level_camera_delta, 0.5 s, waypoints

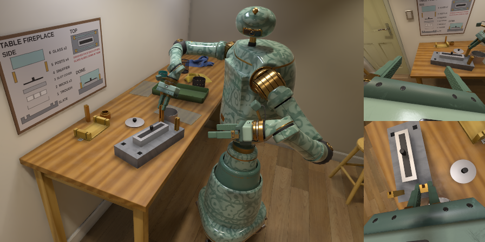R -66 615 1198, -30 86 -41, -79 1 61, 18. L 143 459 745, -92 26 30, 37 29 88, 110. Base. Camera 761, 3 50 87, 100 -6 0

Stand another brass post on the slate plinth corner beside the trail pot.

R500511501500500500492 L500500500500500500500 B500500500
